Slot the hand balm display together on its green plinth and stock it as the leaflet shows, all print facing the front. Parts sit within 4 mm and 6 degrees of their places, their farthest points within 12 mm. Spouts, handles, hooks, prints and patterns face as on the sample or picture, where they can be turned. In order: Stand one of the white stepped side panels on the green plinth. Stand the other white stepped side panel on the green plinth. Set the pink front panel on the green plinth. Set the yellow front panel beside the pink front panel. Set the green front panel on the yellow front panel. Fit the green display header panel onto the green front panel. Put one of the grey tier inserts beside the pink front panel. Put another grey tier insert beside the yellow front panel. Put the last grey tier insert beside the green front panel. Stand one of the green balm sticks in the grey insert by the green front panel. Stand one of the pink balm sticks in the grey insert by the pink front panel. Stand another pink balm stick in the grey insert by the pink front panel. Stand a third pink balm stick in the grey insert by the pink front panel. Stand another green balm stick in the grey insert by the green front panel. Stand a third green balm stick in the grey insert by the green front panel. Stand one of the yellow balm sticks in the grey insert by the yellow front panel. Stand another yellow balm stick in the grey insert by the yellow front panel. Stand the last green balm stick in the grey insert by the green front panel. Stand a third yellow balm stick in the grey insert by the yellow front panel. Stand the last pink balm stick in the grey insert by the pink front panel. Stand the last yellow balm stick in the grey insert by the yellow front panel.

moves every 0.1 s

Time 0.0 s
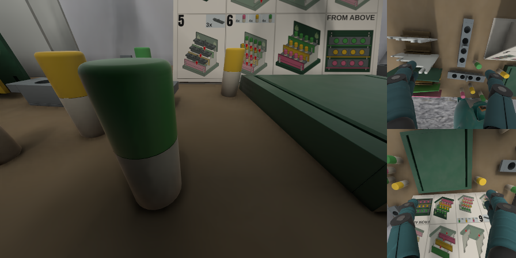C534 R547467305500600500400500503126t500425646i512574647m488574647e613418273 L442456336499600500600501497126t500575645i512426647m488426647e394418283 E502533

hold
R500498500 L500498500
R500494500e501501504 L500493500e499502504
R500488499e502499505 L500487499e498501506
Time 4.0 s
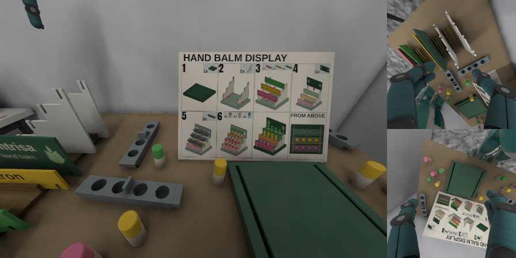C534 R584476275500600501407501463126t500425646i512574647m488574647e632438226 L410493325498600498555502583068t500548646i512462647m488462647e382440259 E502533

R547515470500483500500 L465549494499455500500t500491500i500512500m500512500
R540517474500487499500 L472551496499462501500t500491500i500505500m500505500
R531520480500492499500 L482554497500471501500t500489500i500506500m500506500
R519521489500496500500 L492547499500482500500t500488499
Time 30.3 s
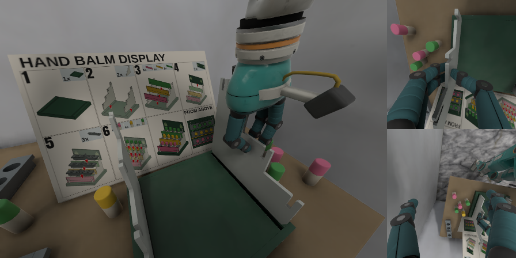C534 R596489277500600501422500437126t500425646i512574647m488574647e638441216 L525540296516598513413520455000t500505643i512489647m488489647e443471284 E494533

L498497499501500497500
hold
hold
Lt500480488m500521490
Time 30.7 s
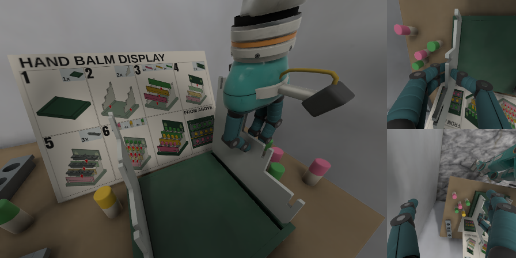C534 R596489277500600501422500437126t500425646i512574647m488574647e638441216 L525540296517598513414522455000t500505643i512489647m488489647e440471284 E494533

L501503500501500500500
L501509500502500500500
L501514499
L500514500
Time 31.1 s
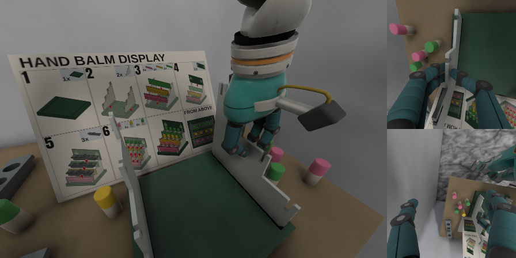C534 R596489277500600501422500437126t500425646i512574647m488574647e638441216 L525544296517597515414522455000t500505643i512489647m488489647e441473284 E494533

L500509500
L500504500
hold
hold
hold
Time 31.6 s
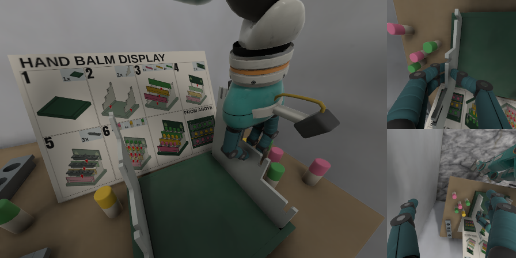C534 R596489277500600501422500437126t500425646i512574647m488574647e638441216 L525545296518597515414523455000t500505643i512489647m488489647e441474284 E494533

L500506500
L499511500501500500500
L499514499
L499514499
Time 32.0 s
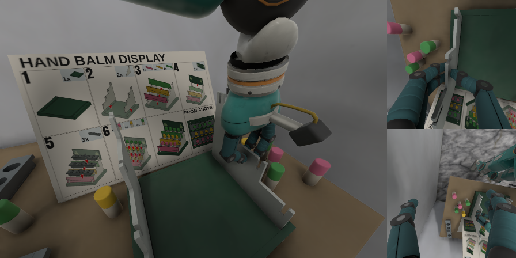C534 R596489277500600501422500437126t500425646i512574647m488574647e638441216 L525548296518597516414523455000t500505643i512489647m488489647e441476283 E494533

L500510499
hold
hold
L499505500t500485492i500516493m500517492
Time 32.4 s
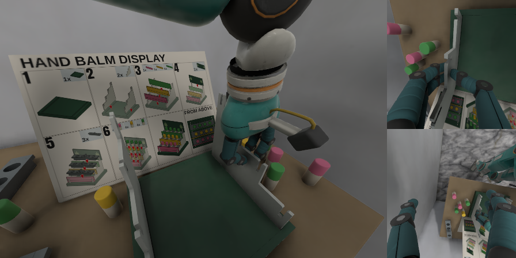C534 R596489277500600501422500437126t500425646i512574647m488574647e638441216 L525549296518597517414524455000t500504642i512489647m488489647e441476283 E494533

L499504500t500495498i500506498m500506498
L499504500t500501500i500499500m500499500
L499503500t500502500i500498500m500498500
L499501500t500503500i500498500m500498500
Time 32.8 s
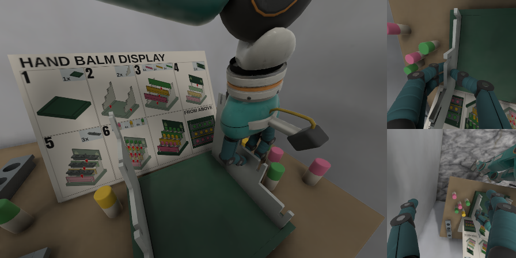C534 R596489277500600501422500437126t500425646i512574647m488574647e638441216 L525549296518597516414523455003t500506642i512486648m488486648e441476283 E494533

L500497500t500503500
L500492501
L500488500t500502501
L500482500t500504502i500500499m500500499
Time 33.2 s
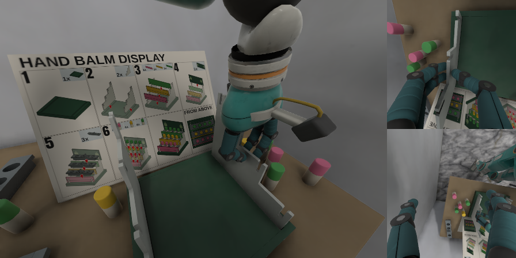C534 R596489277500600501422500437126t500425646i512574647m488574647e638441216 L525546296518597516414523455006t500508642i512485648m488485648e441474284 E494533

L500475500t500505502
L500465500t500505502
L498458500500499500500
L489460499
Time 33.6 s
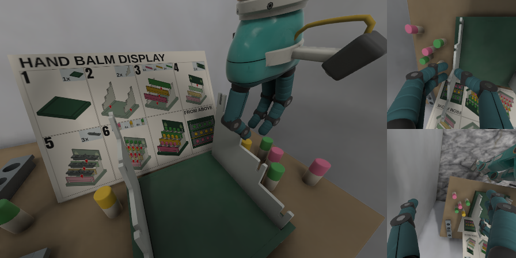C534 R596489277500600501422500437126t500425646i512574647m488574647e638441216 L524531296518597517414523455011t500514645i512485647m488485647e440465284 E494533

L478466497500497500500m500501500
L464472493500489499500i500501500
L452477488500482499500
L447484484499482499500
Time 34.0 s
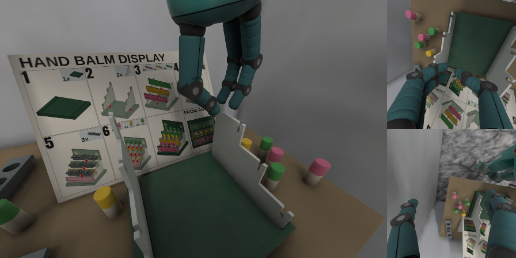C534 R596489277500600501422500437126t500425646i512574647m488574647e638441216 L506517292516597521424525440011t500514645i512486647m488486647e425457281 E494533

L447489481499486499500
L454496484500492500500
L465502490
L479509495
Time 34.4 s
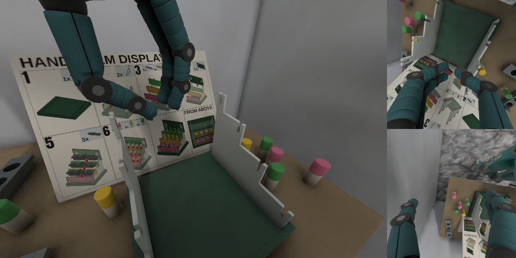C534 R596489277500600501422500437126t500425646i512574647m488574647e638441216 L489516286515596522431526432011t500514645i512486647m488486647e406455274 E494533

L491514499499500501500
L497511500
hold
hold
hold
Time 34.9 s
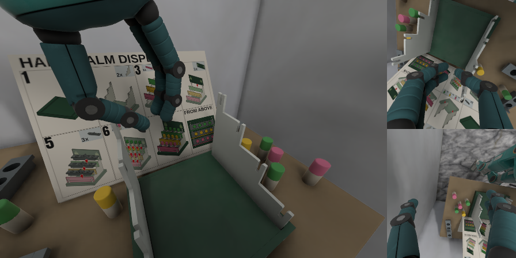C534 R596489277500600501422500437126t500425646i512574647m488574647e638441216 L487519286514597522431525432011t500514645i512486647m488486647e404457273 E494533

B499500504
B494499516
B488497533
B483495548
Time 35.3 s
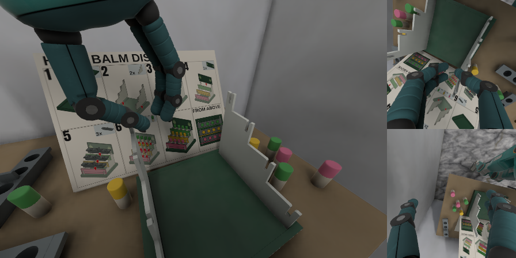C535 R596489277500600501422500437126t500425646i512574647m488574647e638441216 L487520286514597521431525432011t500514645i512486647m488486647e404457272 E494533

B480494559
B478494564
B477494565
B479495559
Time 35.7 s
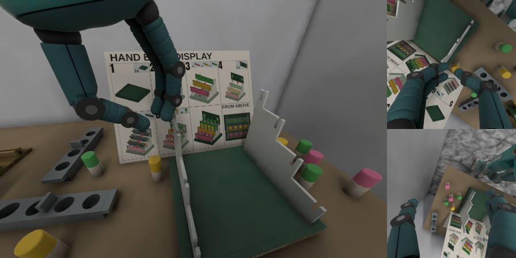C534 R596489277500600501422500437126t500425646i512574647m488574647e638441216 L487519286514597522431525432011t500514645i512486647m488486647e404457273 E494533

B483496549
B488497535
B494498517
hold
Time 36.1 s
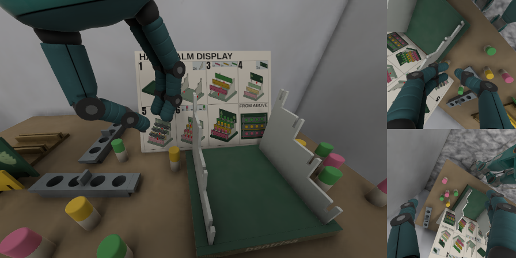C534 R596489277500600501422500437126t500425646i512574647m488574647e638441217 L487519286514597522431525432011t500514645i512486647m488486647e404457273 E494533

hold
hold
L500500500
R500500499
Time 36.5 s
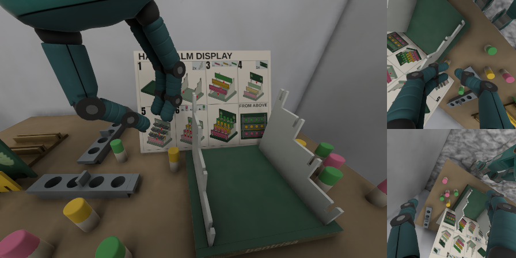C534 R596489277500600501422500437126t500425646i512574647m488574647e638441216 L487519286514597522431525432011t500514645i512486647m488486647e404457273 E494533

hold
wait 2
E489500
E465500
E436500
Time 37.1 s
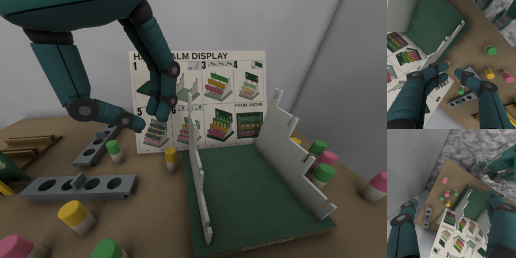C534 R593489282500600501425500433126t500425646i512574647m488574647e638441223 L484519285513597522434525429011t500514645i512486647m488486647e402457268 E491533

E417500
E419500
E443500
hold
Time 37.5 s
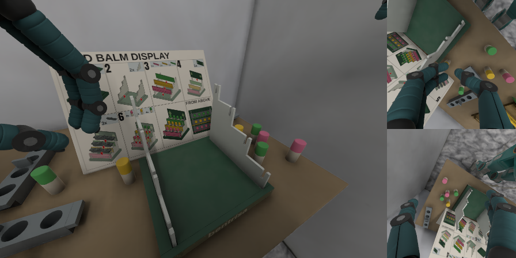C534 R571489309499600501451500413126t500425646i512574647m488574647e632441268 L466519277505597525461525411011t500514645i512486647m488486647e394457234 E472533

hold
hold
hold
hold
hold
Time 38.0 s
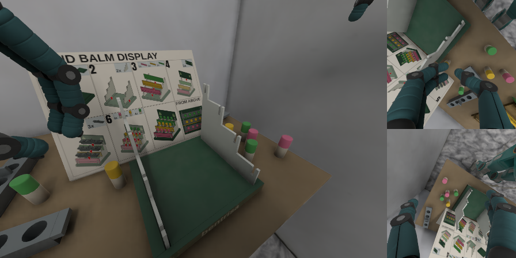C534 R567489312499600501454500411126t500425646i512574647m488574647e631441273 L464519275504597525464525410011t500514645i512486647m488486647e394457230 E470533

L496497494
L490495488
L477500484500499500500
L462506482500497500500
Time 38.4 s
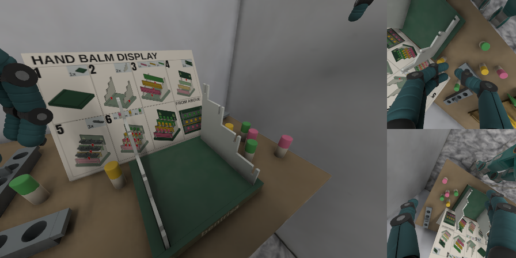C534 R567489312499600501454500411126t500425646i512574647m488574647e631441273 L457519270503597525466525410011t500514645i512486647m488486647e390456223 E470533

L451510481500494499500
L445512479500491499500
L443512478501489500500
L443511477501486500500e489493435
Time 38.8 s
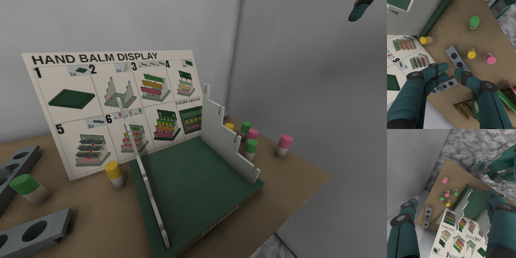C534 R567489312499600501454500411126t500425646i512574647m488574647e631441273 L433524260501596527480526406011t500514645i512486647m488486647e380458197 E470533

L443509475501484499500e497490437
L445508474501483499500e502489440
L446508471501481499500
L448508468501481499500
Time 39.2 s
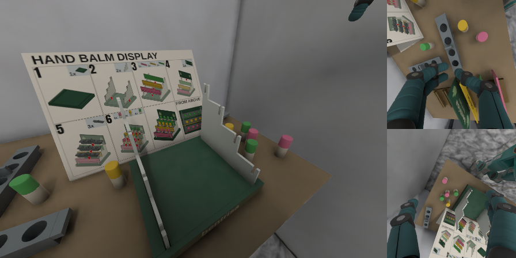C534 R567489312499600501454500411126t500425646i512574647m488574647e631441273 L408528248496596528507528404011t500514645i512486647m488486647e380452169 E470533

L451510463501481500500
L456511458501481500500
L462513453501482500500
L466515450501484500500
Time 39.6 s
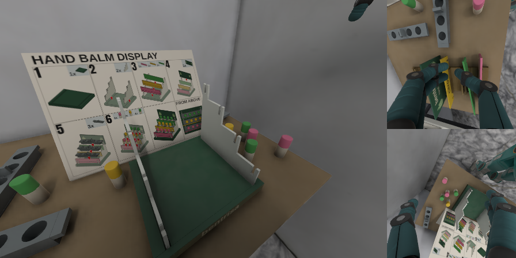C534 R567489312499600501454500411126t500425646i512574647m488574647e631441273 L391532232489596528530530409011t500514645i512486647m488486647e388445148 E470533

L470516449501487500500
L471517448501489500500
L472516453500492500500e519489480
L474516461500495500500
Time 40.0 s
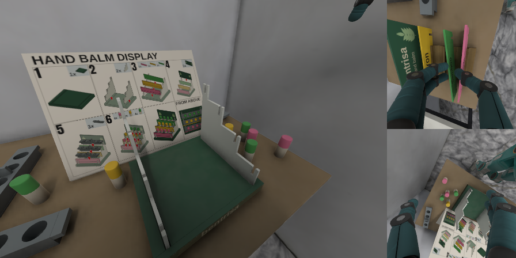C534 R567489312499600501454500411126t500425646i512574647m488574647e631442273 L377541208485595527546531417011t500514645i512486647m488486647e399438136 E470533

L480516476500497500500
L488516488
L495510496
hold
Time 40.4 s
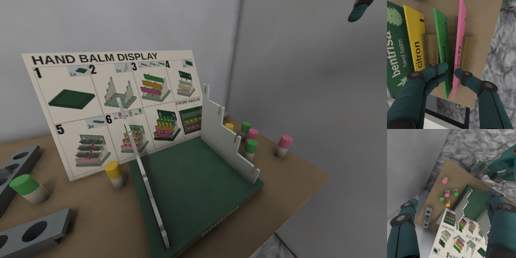C534 R567489312499600501454500411126t500425646i512574647m488574647e631441273 L372546202485595527547531417011t500514645i512486647m488486647e399438136 E470533

hold
hold
L500507502
L501513503
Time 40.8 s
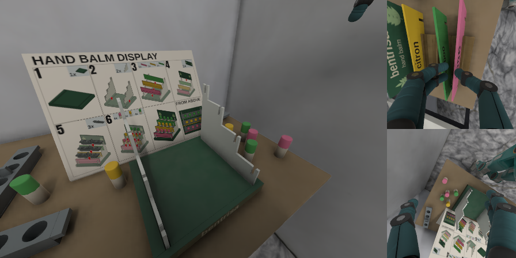C534 R567489312499600501454500411126t500425646i512574647m488574647e631441273 L372547203485595526547531417011t500514645i512486647m488486647e398439137 E470533

L501515502
L500514501500501500500
L500513500
L500512500
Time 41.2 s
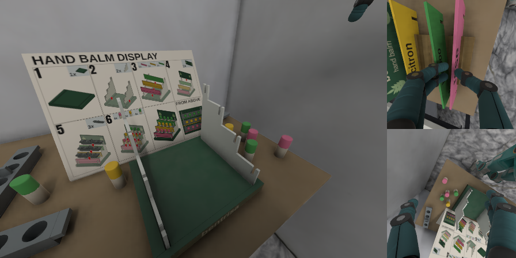C534 R567489312499600501454500411126t500425646i512574647m488574647e631441273 L372554203485595526547530417011t500514645i512486647m488486647e394442140 E470533

L500511500
L500510500
L500509500
L500507500
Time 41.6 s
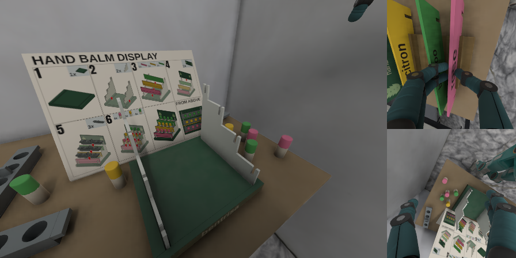C534 R567489312499600501454500411126t500425646i512574647m488574647e631441273 L372559203485595526547531417011t500514645i512486647m488486647e392444142 E470533

L500504500
hold
hold
L500501500t500497500i500504500m500505500
L500502500t500496500i500505500
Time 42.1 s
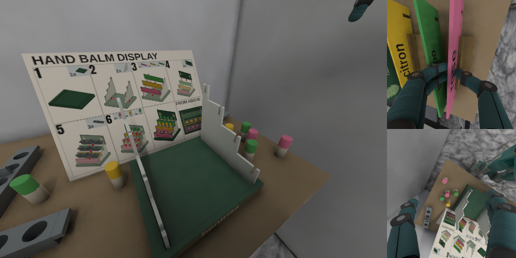C534 R567489312499600501454500411126t500425646i512574647m488574647e631441273 L372559203485595527547531417008t500513645i512488647m488488647e392445142 E470533

Li500505500m500506500
Lt500496501i500505500m500506500
L500499500499499500500t500499500i500501499m500501499
L500497500498500499500t500491495i500507496m500507496
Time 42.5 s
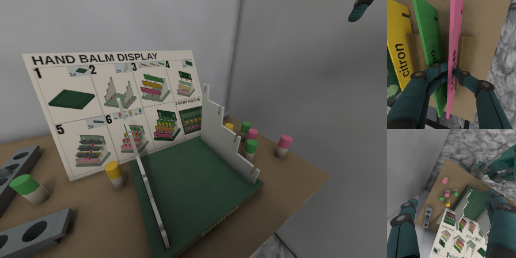C534 R567489312499600501454500411126t500425646i512574647m488574647e631441273 L372559203485596525547529417004t500511646i512491647m488491647e391445142 E470533

L499495501495500497500t500482490i500514493m500514492
L498492502491500495500t500476486i500518491m500519490
L499490502489500494500t500478487m500518491
L499488502489500494500
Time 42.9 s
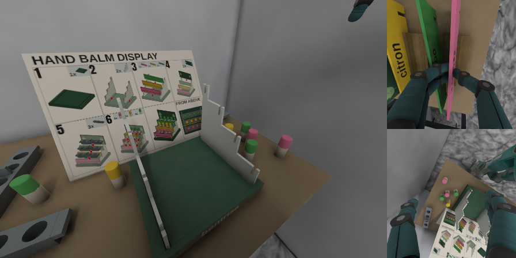C534 R567489312499600501454500411126t500425646i512574647m488574647e631441273 L372556203491599514549517414000t500509644i512492646m488492646e391446144 E470533

L500484501494500496500
L502478500498500498500
L505465503
L510455507
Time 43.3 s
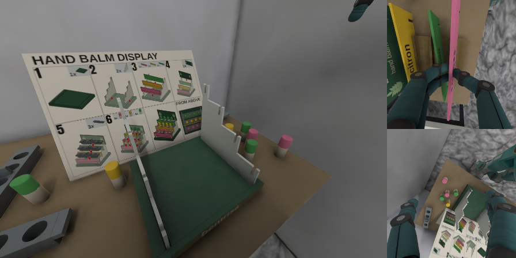C534 R567489312499600501454500411126t500425646i512574647m488574647e631441273 L374543204495600509549510413000t500509644i512492646m488492646e393443141 E470533

L520456516
L531465526
L538476537
L543484546
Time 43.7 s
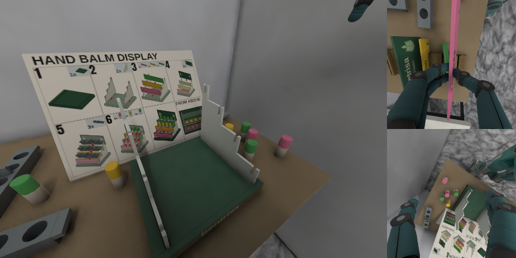C534 R567489312499600501454500411126t500425646i512574647m488574647e631441273 L388529217495600508549510413000t500509644i512492646m488492646e393441142 E470533

L545491548
L546494548500499500500e472522553
L549495546e475521561
L552496543500499500500e481518568
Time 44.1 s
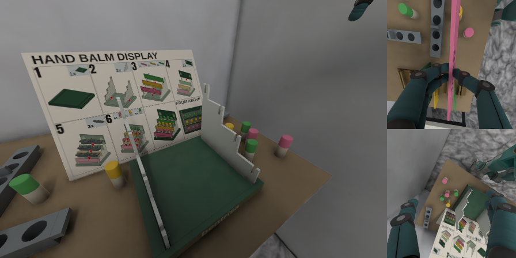C534 R567489312499600501454500411126t500425646i512574647m488574647e631441273 L409526238494599508550510414000t500509644i512492646m488492646e381450164 E470533

L555498538e488517571
L558498534e497515575
L561501529500499499500e506515578
L562502525e514513576
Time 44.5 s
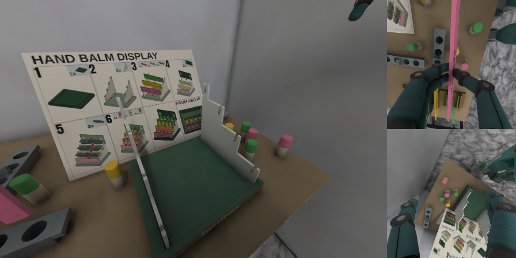C534 R567489312499600501454500411126t500425646i512574647m488574647e631441273 L431525251493599508550510414000t500509644i512492646m488492646e380457197 E470533

L563502524500499499500e524512577
L563504523e533511574
L564506522e541511570
L563506522500499500500e547509562
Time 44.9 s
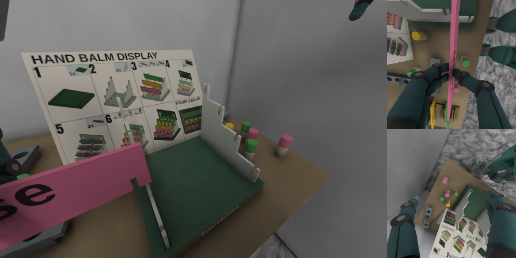C534 R567489312499600501454501411126t500425646i512574647m488574647e631441273 L463527263493599508551511415000t500509644i512492646m488492646e394462230 E470533

L564508521
L565508522
L562510523500500499500
L560512524
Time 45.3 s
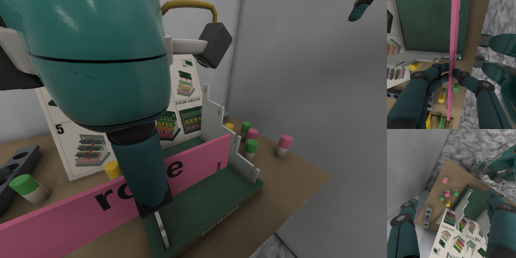C534 R567489312499600501454500411126t500425646i512574647m488574647e631441273 L487531271492599507552510415000t500509644i512492646m488492646e418466252 E470533

L557515526
L551516526
L536517520
L519516511501500499500
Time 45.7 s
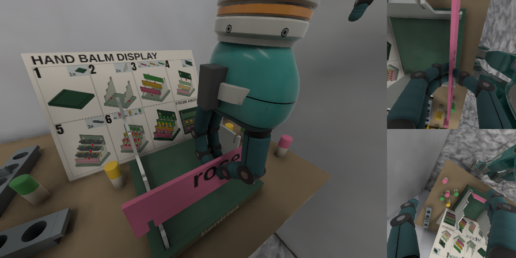C534 R567489312499600501454500411126t500425646i512574647m488574647e630441273 L509539282492599507552510415000t500509644i512492646m488492646e440471261 E470533

L507510505
hold
hold
L500500500
hold
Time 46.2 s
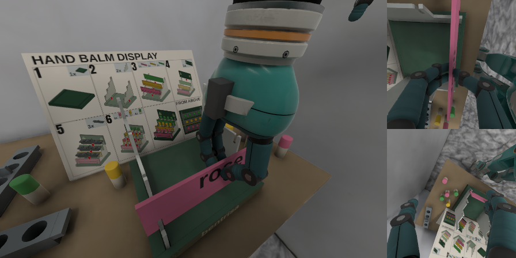C534 R567489312499600501454500411126t500425646i512574647m488574647e631441273 L511540283493599508552510415000t500509644i512492646m488492646e442473261 E470533

L500504500503500501500
L500509499506501502500
L500514499
L500517499501500501500
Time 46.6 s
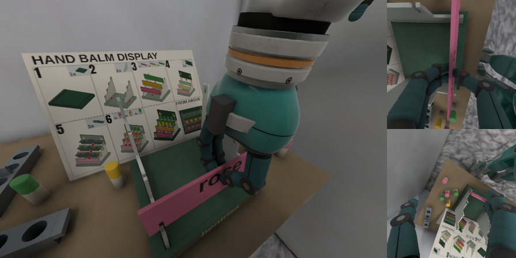C534 R567489312499600501454500411126t500425646i512574647m488574647e631441273 L511543283492599513551516416000t500509644i512492646m488492646e443474261 E470533

L500512500
hold
L499502500
hold
L499502500
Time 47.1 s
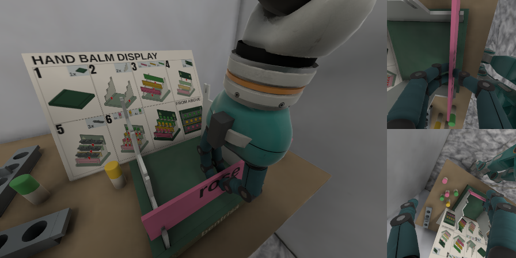C534 R567489312499600501454500411126t500425646i512574647m488574647e631441273 L511547283491599514552516416000t500509644i512492645m488493646e444475261 E470533

L499508500
L499514500
L499515500
L499514500
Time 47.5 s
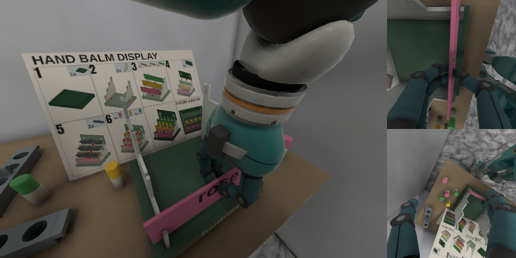C534 R567489312499600501454500411126t500425646i512574647m488574647e631441273 L511551283491599514552516416000t500509644i512492645m488493646e444478261 E470533

L499513500
L498510500500500500500
L498508499
hold
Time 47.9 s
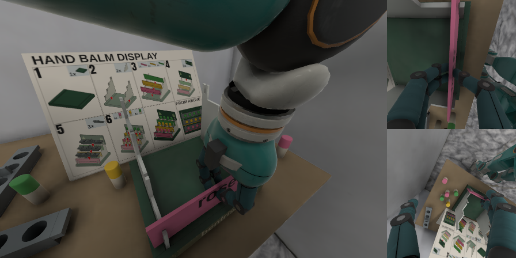C534 R567489312499600501454500411126t500425646i512574647m488574647e631441273 L510555283492599514552516416000t500509644i512492645m488493646e444480261 E470533

hold
L499503500t500483491i500512495m500513494
L499502500t500494497i500504498m500505498
Lt500501500i500499500m500499500
L499501500t500502500i500498500m500498500
L499500500t500503500i500497500m500497500
L499497500t500503500i500497500m500497500
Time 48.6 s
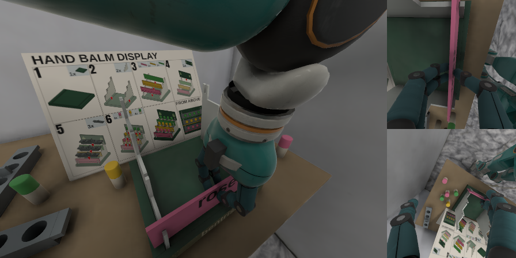C534 R567489312499600501454500411126t500425646i512574647m488574647e631441273 L510555283491599514552516416006t500513644i512489646m488490646e444480261 E470533

L499492500
L500486500i500498500m500497500
L500478500t500501501i500498501
L499471499t500502501i500497501m500497501
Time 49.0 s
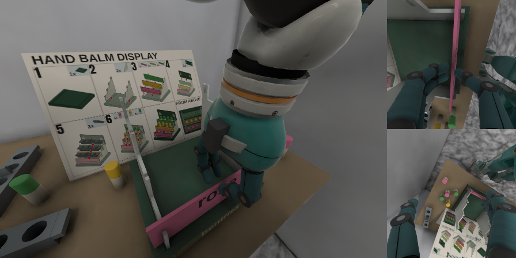C534 R567489312499600501454500411126t500425646i512574647m488574647e631441273 L510547283491599514552516416011t500515645i512487646m488487646e443476261 E470533

L491466495
L480464491
L464471486t500501500
L451479482
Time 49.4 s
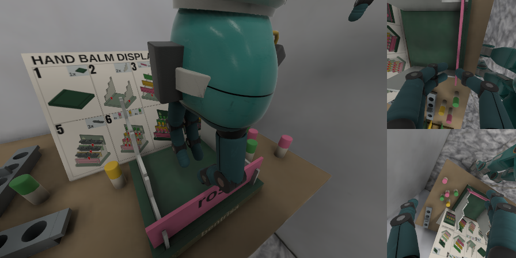C534 R567489312499600501454500411126t500425646i512574647m488574647e631441273 L498533278491599514552516416014t500516645i512485646m488485647e433467259 E470533

L443487480
L440491480
L439495480
L438498481
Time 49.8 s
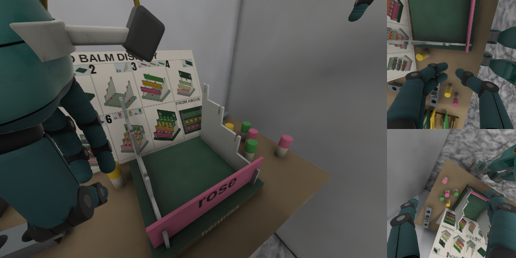C534 R567489312499600501454500411126t500425646i512574647m488574647e631441273 L472530269492599514552516416014t500516645i512485646m488485647e407463245 E470533

L439501482
L438503483
L437505483501500501500
L439507484503500502500
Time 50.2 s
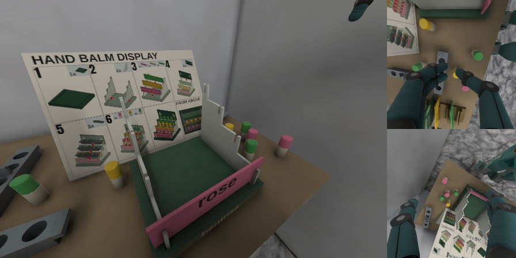C534 R567489312499600501454500411126t500425646i512574647m488574647e631441273 L448531262492599514552517416014t500516645i512485646m488485647e387462219 E470533

L439509484504500503500
L439510484505500504500e482492435
L439510483506501505500
L440510482507501505500
